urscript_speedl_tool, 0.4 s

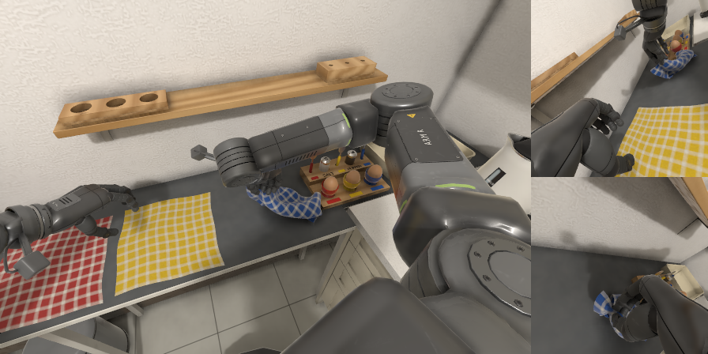R -20 479 414, 0 100 1, 41 -1 91, 0, tips 16 44 122, 20 58 124, 5 57 125, -13 54 121, -28 56 109. L -313 439 298, 17 94 29, -48 34 -81, 47, tips 15 -16 124, 21 -77 125, 4 -78 125, -13 -78 122, -27 -81 109. Base. Head -34 46. Camera 580, 0 72 70, 100 0 0

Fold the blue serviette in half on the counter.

speedl(in_tool([0.054, -0.054, 0.076, 0.01, 0.01, 0.08]), a=5) # right
rq_move(255) # right
set_thumb([0.000, 0.000, 0.000]) # right
set_index([0.000, 0.000, 0.000]) # right
set_middle([0.000, 0.000, 0.000]) # right
set_ring([0.000, 0.000, 0.000]) # right
set_little([0.000, 0.000, 0.000]) # right
speedl(in_tool([-0.001, 0.001, 0.000, 0.00, 0.00, 0.00]), a=5) # left
rq_move(131) # left
set_thumb([0.000, 0.000, 0.000]) # left
set_index([0.000, 0.000, 0.000]) # left
set_middle([0.000, 0.000, 0.000]) # left
set_ring([0.000, 0.000, 0.000]) # left
set_little([0.000, 0.000, 0.000]) # left
set_base([0.000, 0.000, 0.000])
set_head([0.00, 0.00])
